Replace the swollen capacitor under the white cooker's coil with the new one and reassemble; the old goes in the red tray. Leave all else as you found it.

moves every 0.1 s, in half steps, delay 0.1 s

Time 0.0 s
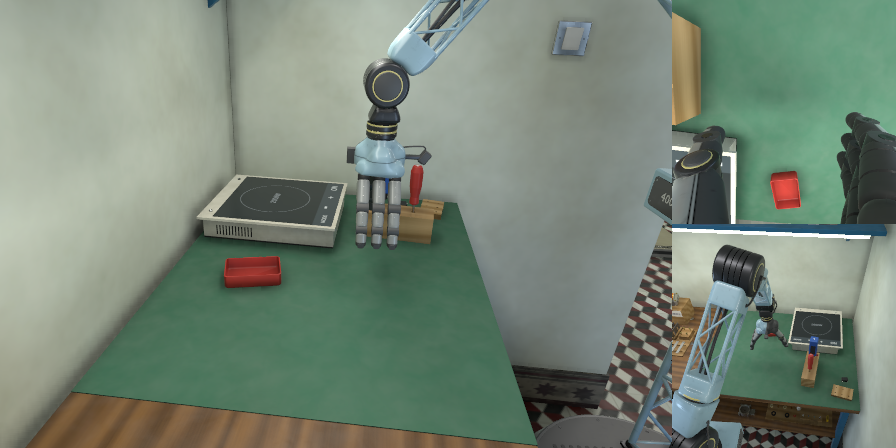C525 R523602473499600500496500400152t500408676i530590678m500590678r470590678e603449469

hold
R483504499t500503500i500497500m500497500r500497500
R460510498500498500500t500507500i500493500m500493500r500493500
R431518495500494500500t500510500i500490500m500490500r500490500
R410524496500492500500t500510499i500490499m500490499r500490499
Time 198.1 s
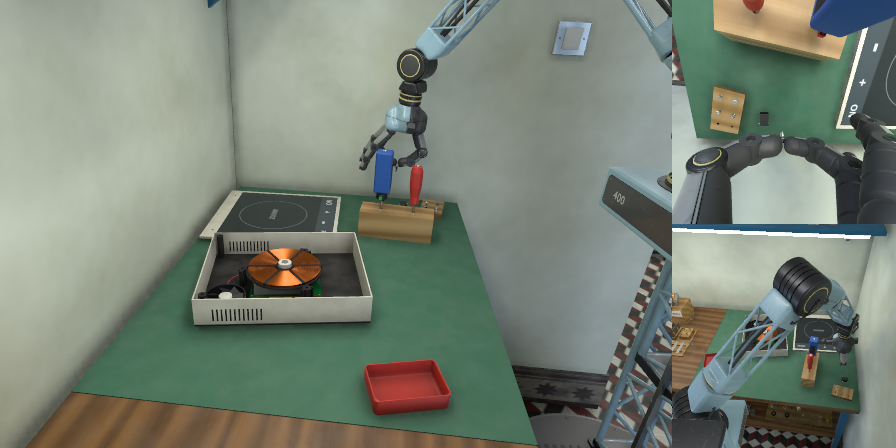C525 R552605570491599508401490507001t500486658i530595676m500510660r470595676e621453514

R599558526500508500500e538516533
R595556522500508500500
R585550520500506500500
R573546518501504499500
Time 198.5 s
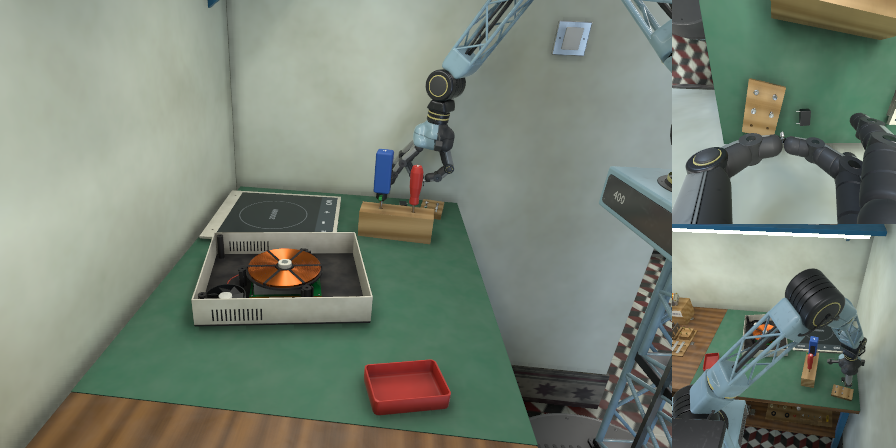C525 R574618575492599508401491512001t500486658i530595676m500510660r470595676e629457521

R548542511
R522534504500502500500
R507520502
hold
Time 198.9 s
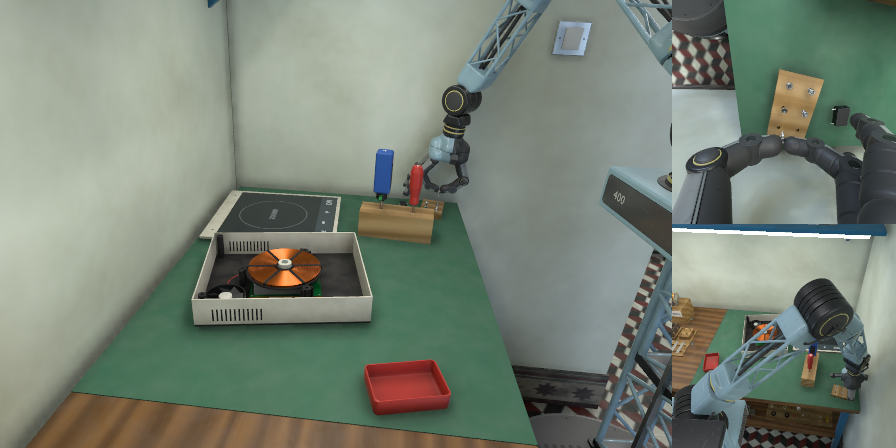C525 R583626577492599508401491514001t500486658i530595676m500510660r470595676e631460524

hold
hold
hold
R501502499
R503506500
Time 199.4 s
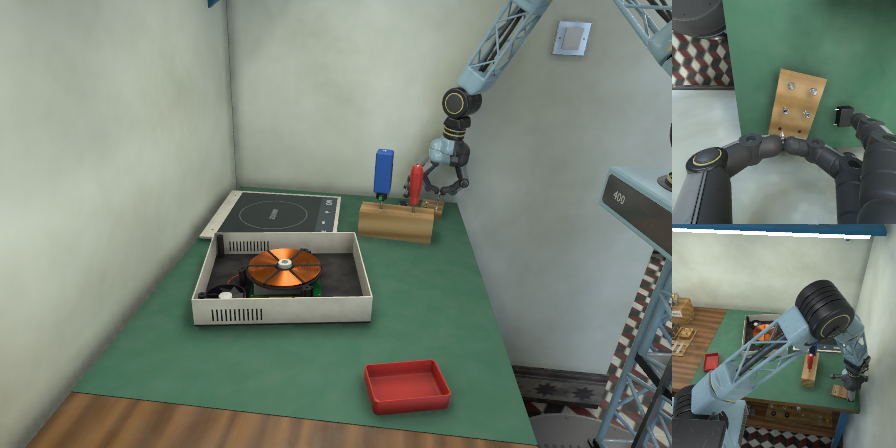C525 R583626577492599508401491514001t500486658i530595676m500510660r470595676e630460524

R503508500499500499500
R501508501
R500506500
R500506500t500505497m500489493
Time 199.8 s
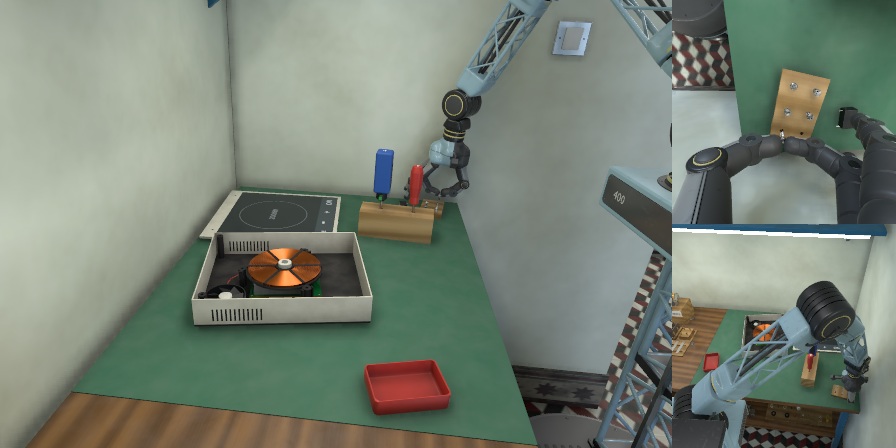C525 R583628578493599508401491514001t500486658i530595676m500510660r470595676e630462525

R500506500
R500506500
R500506500
R500506500
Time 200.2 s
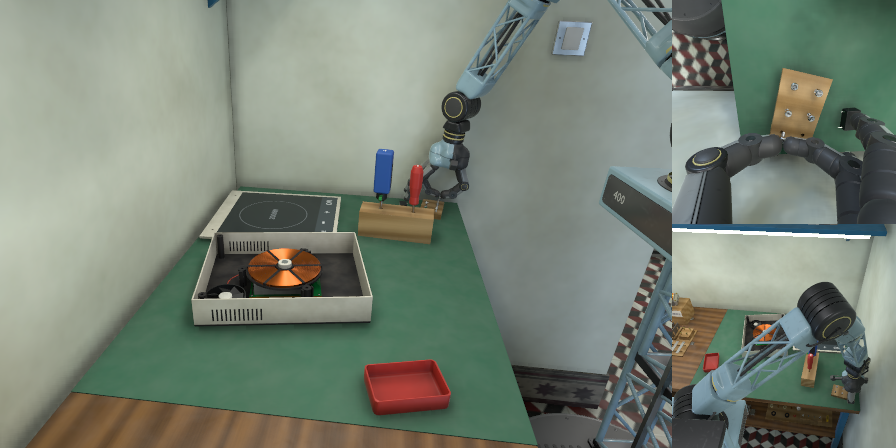C525 R583629578493599508401491514001t500485659i530595676m500509660r470595676e629463526

R500506500
R500500500m500491495
R499498499
hold
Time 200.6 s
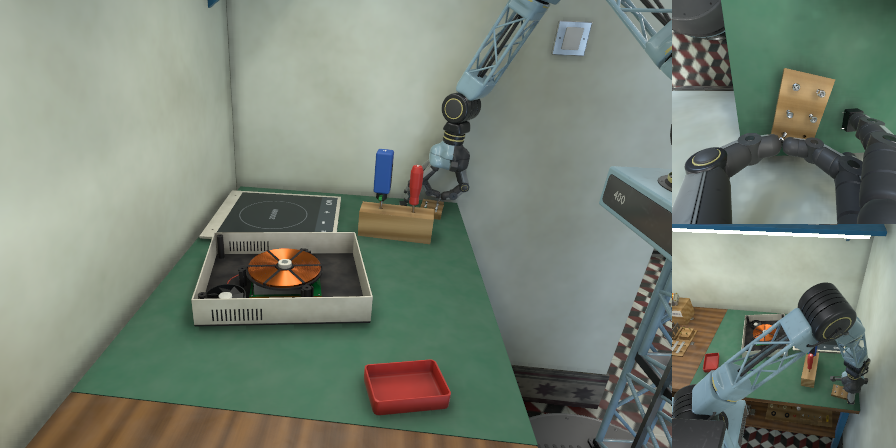C525 R583630578493599508401491514000t500484659i530595676m500508658r470595676e629463526

Rt500507495m500493497
Rm500496499
Rt500506496i500502500m500501502r500501499
Rt500505496i500507497m500502503r500507497
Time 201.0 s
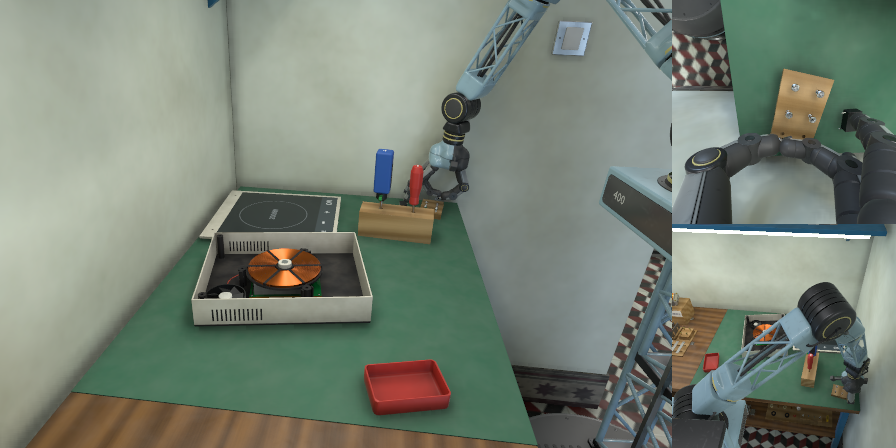C525 R583630578493599508401491514000t500484660i530595676m500505656r470595676e629463526

R501496499i500510495r500510495
R501494499t500506495i500509495r500510495
R500490500t500506496m500497500
R500490500i500501499m500494497r500502499
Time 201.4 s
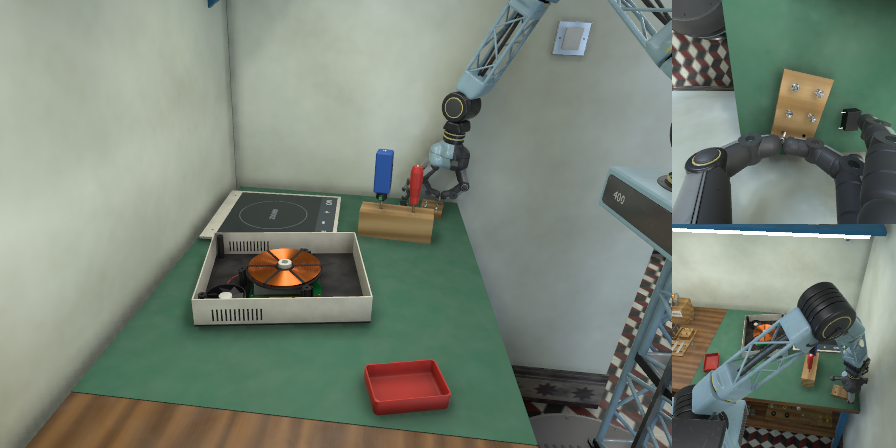C525 R583629577492599508401491514001t500486657i530605671m500511661r470605671e630462525

R500490500i500498501m500491495r500498501
R500492500t500505497i500496502m500490494r500496502
R500494500i500495503r500495502
Rt500506497i500494503m500489493r500494503
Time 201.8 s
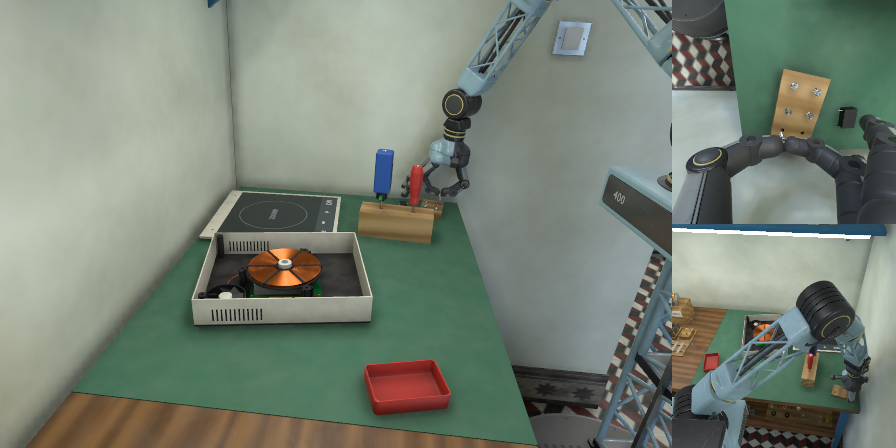C525 R583627577493599508401491514001t500486657i530603672m500511661r470603672e630461525

Ri500494503r500494503
hold
hold
R500498500503498506500i500498501r500498501
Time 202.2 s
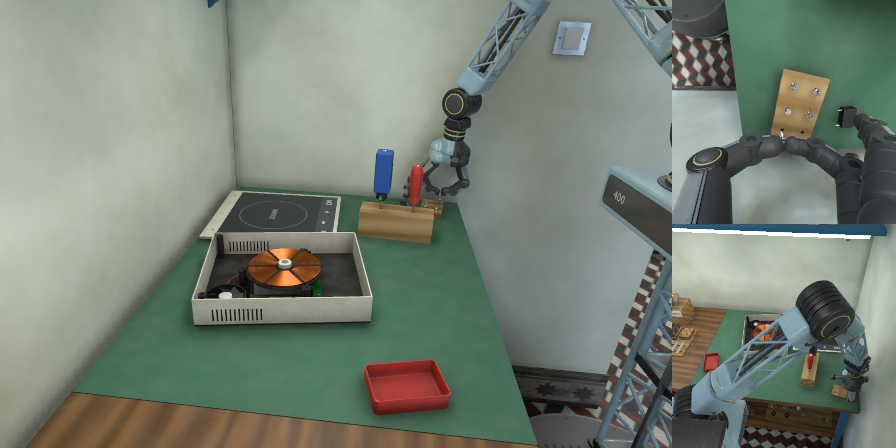C525 R583627577493599508401491514001t500486658i530597675m500511661r470597675e630461525

R500498500502498514500
R503500500502500517500
R503500500502500514500
R499500499501498510500
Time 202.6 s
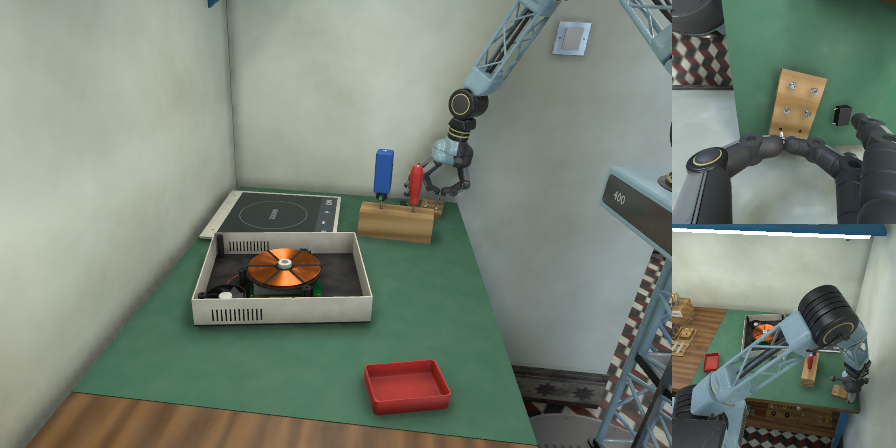C525 R583627578484598510403482514001t500486658i530596676m500511661r470596676e639461527

R500500500
hold
hold
hold
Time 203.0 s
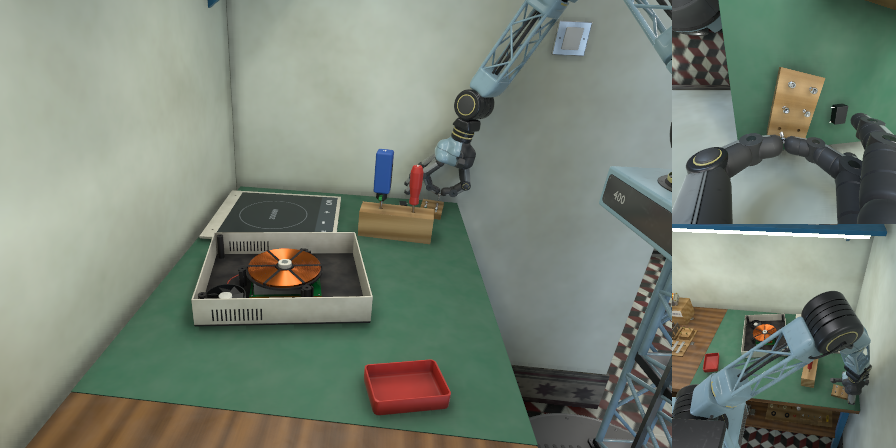C525 R583627578481598510403479513001t500486658i530596676m500511661r470596676e641461528

R500504500499502496500
R500508500498502491500
R497510500499502493500
R500508500t500505497i500499500m500488492r500499500
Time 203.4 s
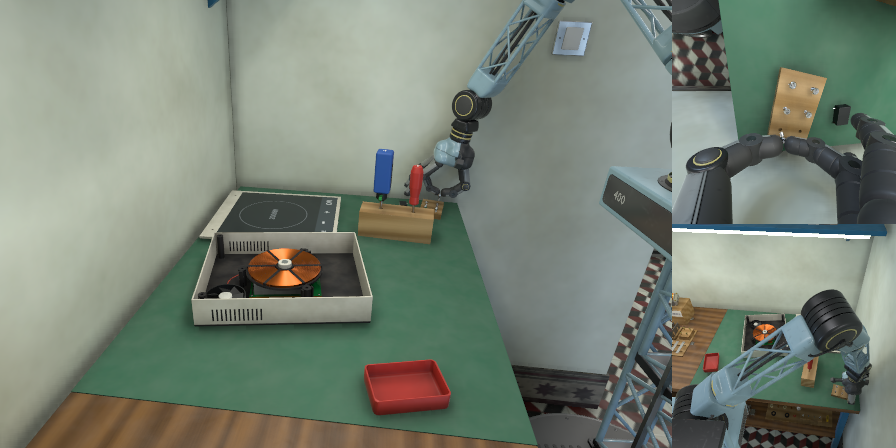C525 R583628578484598509402483514001t500486658i530596676m500511661r470596676e637462527

R501506501
R500506500
R500506500
R500506500
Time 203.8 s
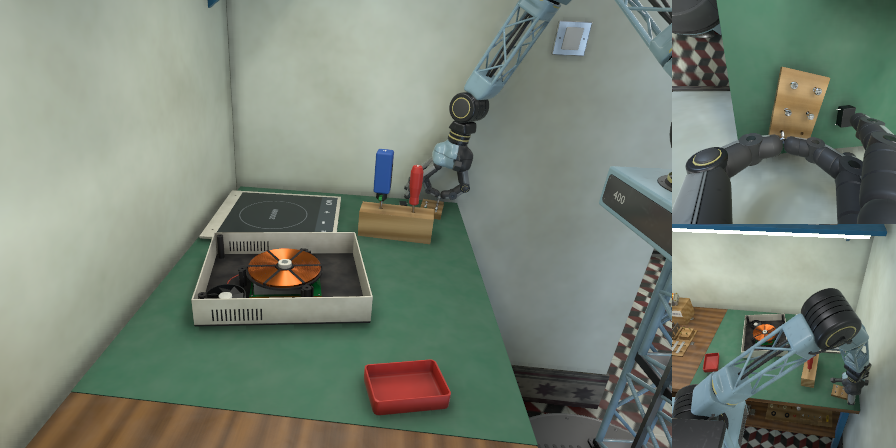C525 R583630578485598509402484514001t500486658i530594676m500510660r470594676e636463528

R500500500
hold
Rm500490495
hold
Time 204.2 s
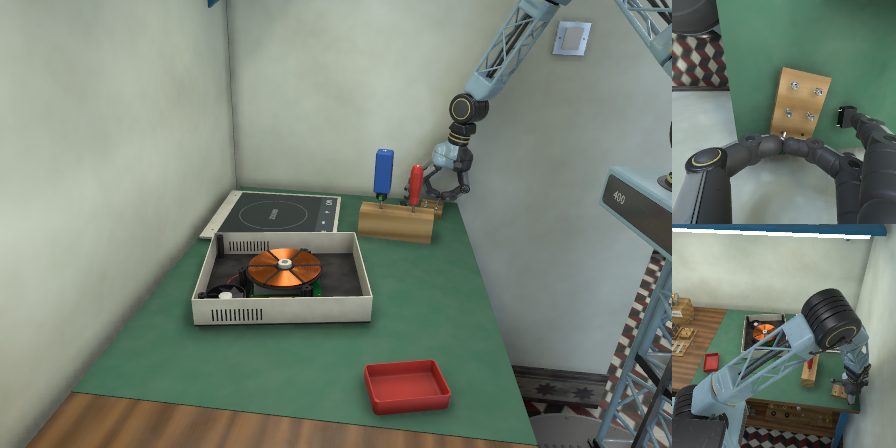C525 R583630578485598509402484514001t500485659i530594676m500509659r470594676e636463528

hold
hold
R499494499
R499492499
R500490500
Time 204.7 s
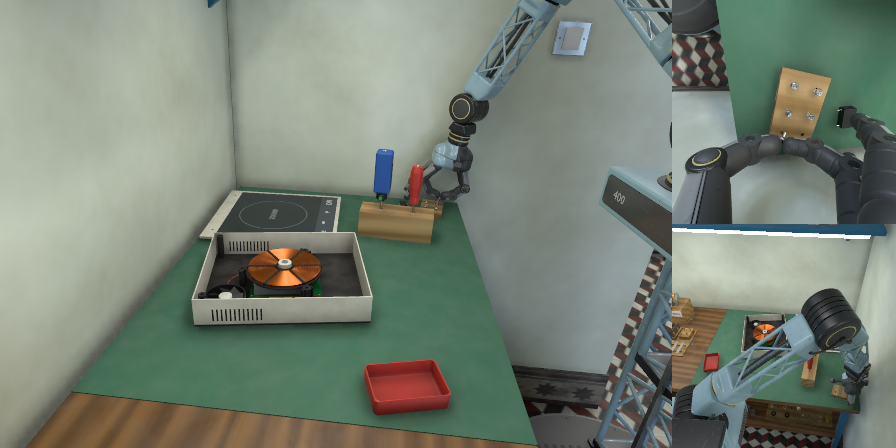C525 R583629578485598509402484514001t500485659i530594676m500509659r470594676e636462527

R500490500
R500490500
R500492500
R500494500
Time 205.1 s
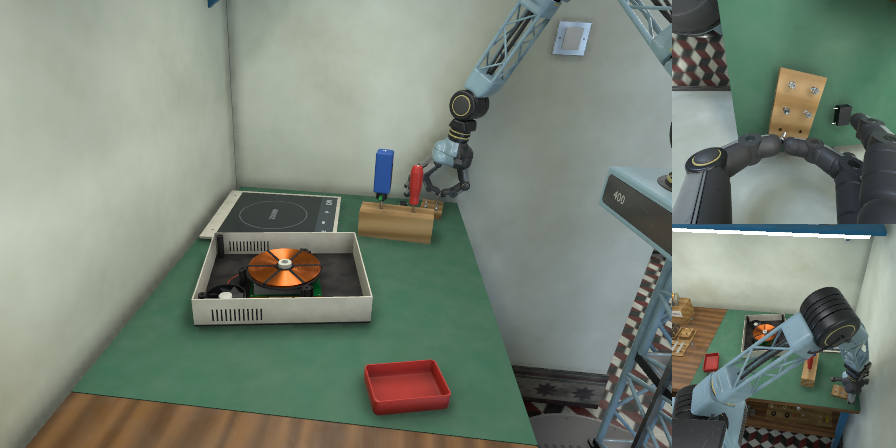C525 R583627578485598509402484514001t500485659i530594676m500509659r470594676e637461527

hold
Rt500508496m500491496
hold
R500500500499500499500
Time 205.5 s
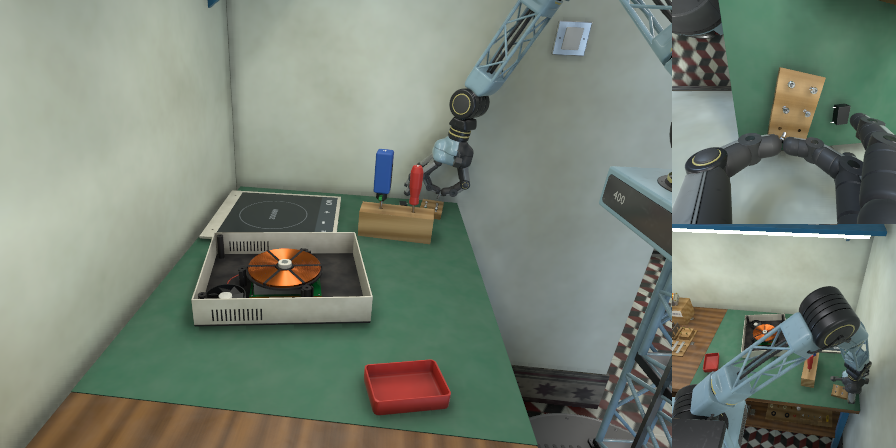C525 R583627578485598509402484514001t500485659i530594676m500509660r470594676e637461526

R501500501498500491500
R501500501498500486500
R499500499497500481500
R501500499497502479500
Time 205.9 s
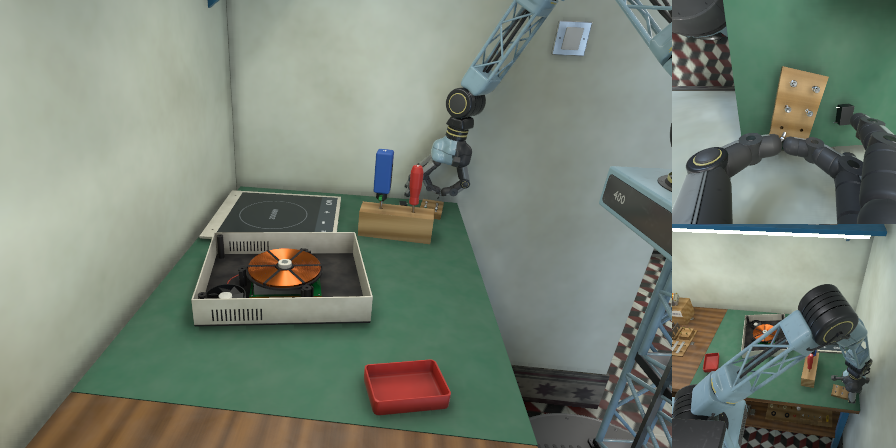C525 R583627578492599507401491514000t500485659i530594676m500509660r470594676e630461525

R500500500498502483500
R499502499498500486500
hold
R500500500
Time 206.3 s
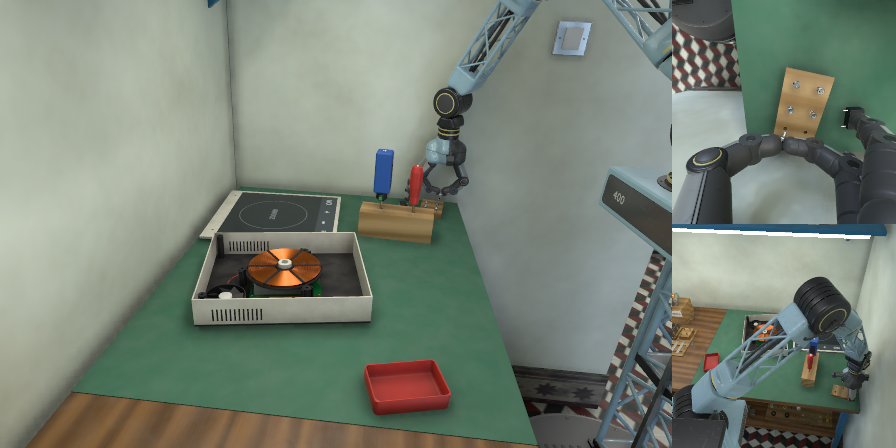C525 R583627578503600505401503515000t500485659i530594676m500509660r470594676e623462523

hold
hold
hold
R500504500501500499500
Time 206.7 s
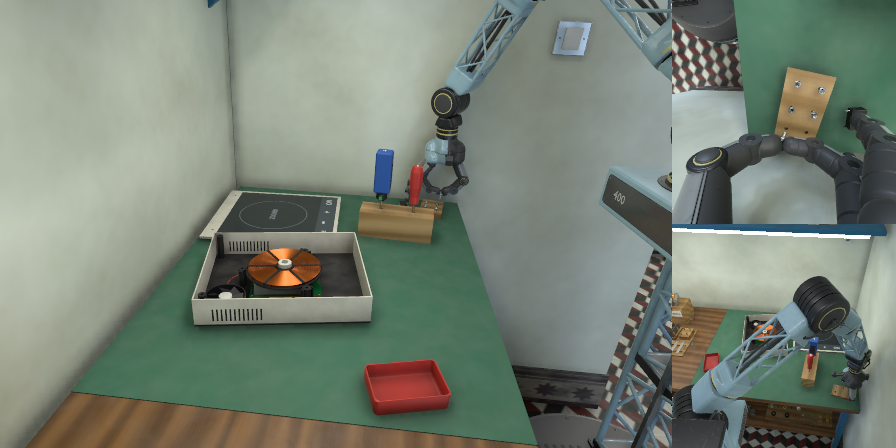C525 R583627578504600505401503515000t500485659i530594676m500509660r470594676e623462523

R499510501
R497512500
R499508501
R500504500t500508494m500492496
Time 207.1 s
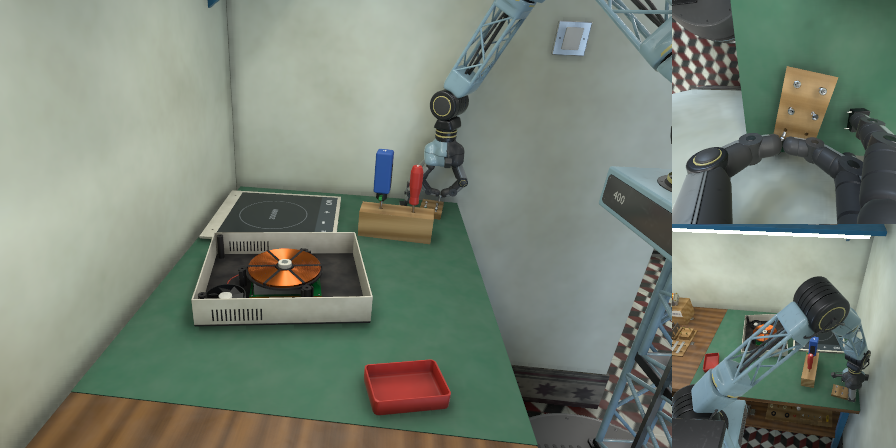C525 R583629578504600506401504515000t500485659i530594676m500509660r470594676e621464524

R500504500
R500506500
R500506500
R501500499
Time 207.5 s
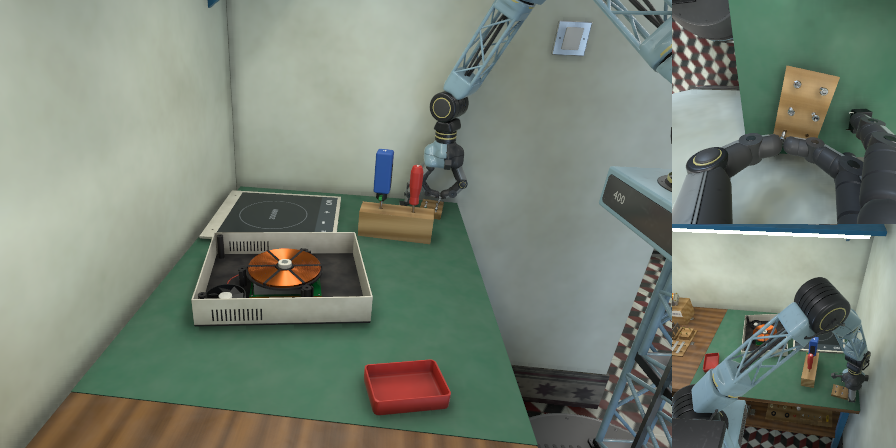C525 R583630578504600506401503515001t500486659i530595676m500510660r470594676e621464524

hold
hold
hold
hold
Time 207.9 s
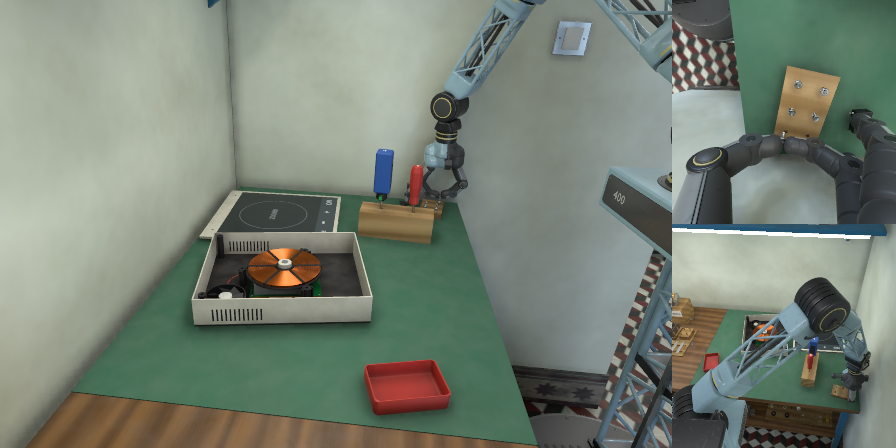C525 R584630578504600506401503515001t500486658i530595676m500510661r470594676e621464524

hold
R501498499
R501494499
R500492500
R500490500
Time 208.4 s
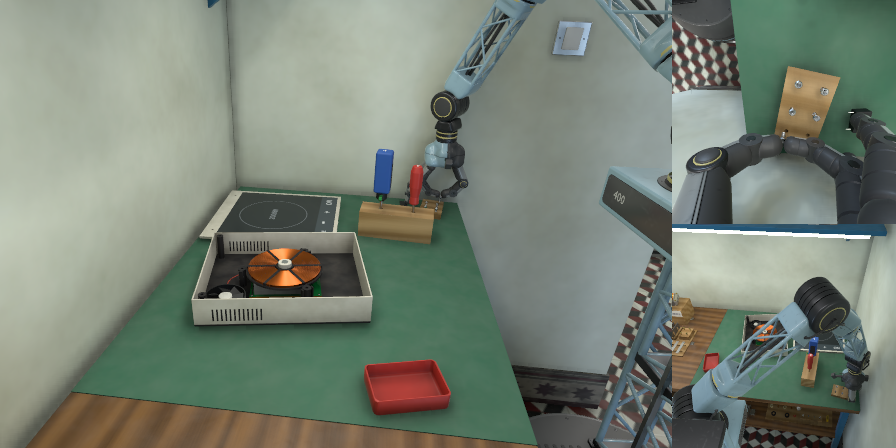C525 R584629578504600506401503515001t500486658i530595676m500510661r470594676e621463523

R500490500
R500492500
hold
R500498500
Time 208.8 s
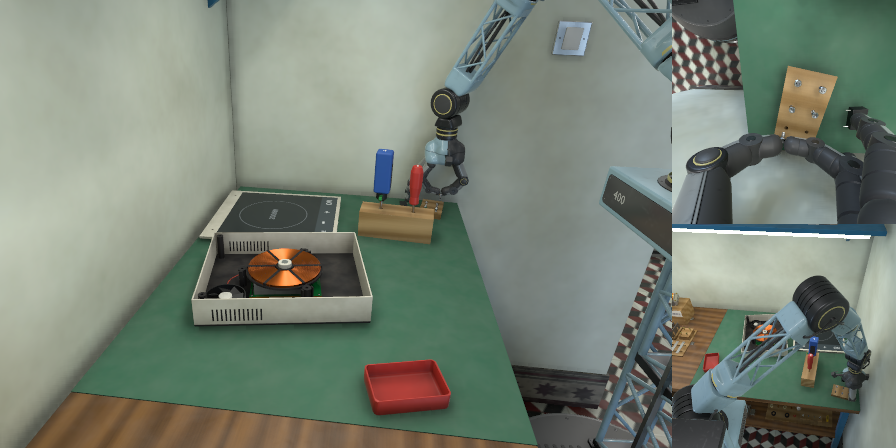C525 R584627578504600506401503515001t500486658i530595676m500510661r470594676e622462523

hold
hold
hold
R496504496
R493506493
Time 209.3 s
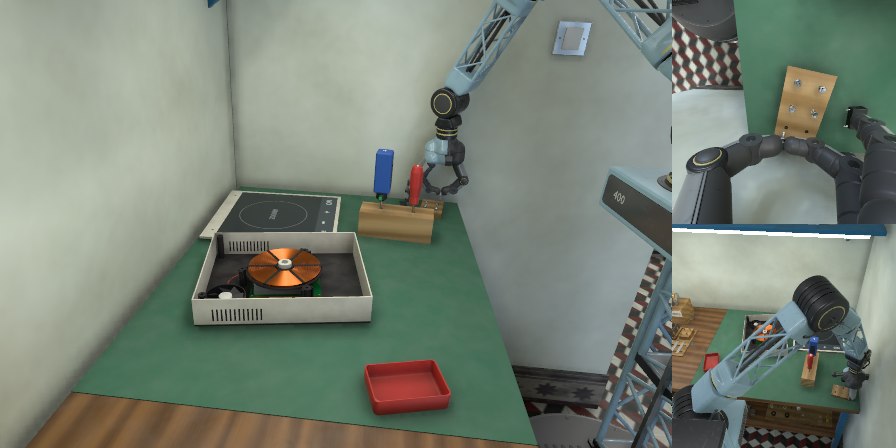C525 R583627578504600506401503515001t500486658i530595676m500510661r470594676e621462523

R495506494501500501500
R499506496
R501506499
R500506500
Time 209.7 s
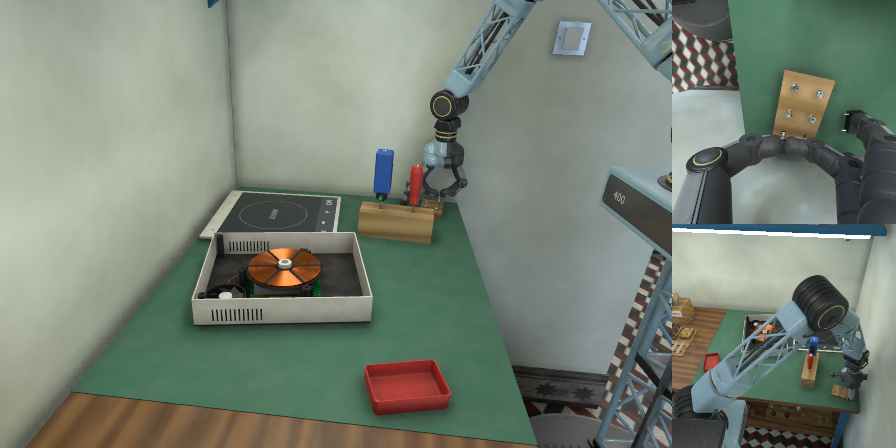C525 R583629577504600506401503515001t500486658i530595676m500510661r470594676e620463523

R500506500
R500506500
R500506500
R500500500
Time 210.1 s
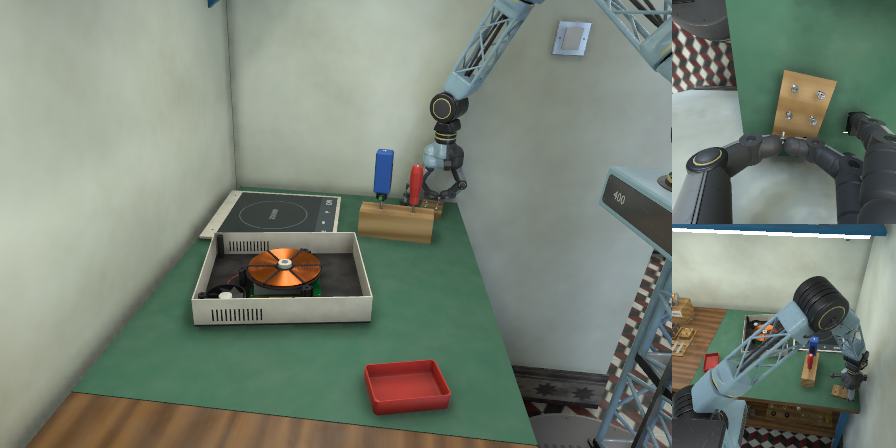C525 R583630577503600506401502515001t500486658i530595676m500510661r470594676e620464523

hold
hold
hold
hold
